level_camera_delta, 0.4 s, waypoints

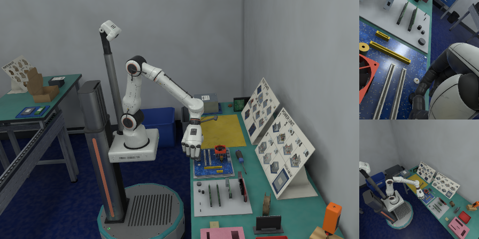R 11 1028 1486, -1 100 -4, -23 -4 -97, 0, tips 24 56 155, 26 74 157, 9 61 105, -14 58 94, -30 55 84. Base. Camera 1048, -4 46 89, 100 9 0

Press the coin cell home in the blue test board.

R500506500500500500501t503519489i504481488m500500492r500500493l501502495
